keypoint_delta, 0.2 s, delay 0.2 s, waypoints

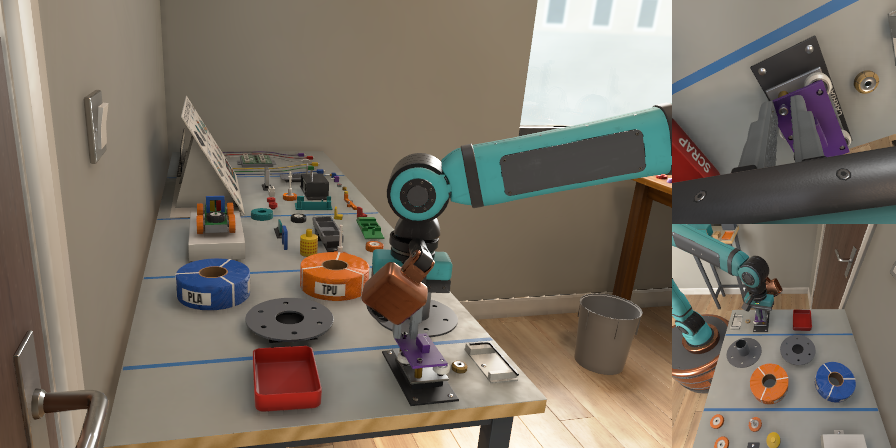R 122 433 782, -1 100 0, 100 1 0, 14. Base. Camera 494, 1 32 95, 100 -4 0

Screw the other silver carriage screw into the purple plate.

R499500500520501474481500525
